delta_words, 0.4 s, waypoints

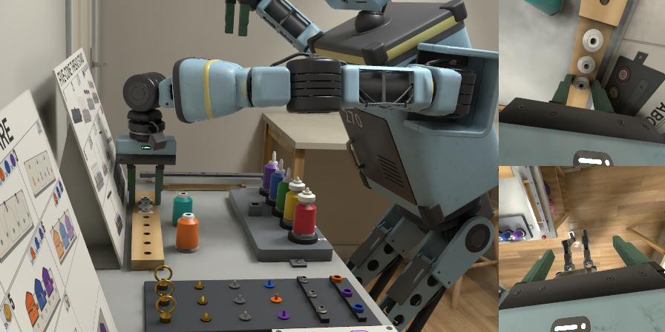R -30 47 1492, 0 100 0, -30 0 96, 110. L -179 366 1105, 0 100 0, -98 0 -18, 38. Base. Camera 383, 2 25 97, 100 -7 0

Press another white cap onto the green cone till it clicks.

R right 0 L right 0 ccw 1 close 22 B500500500
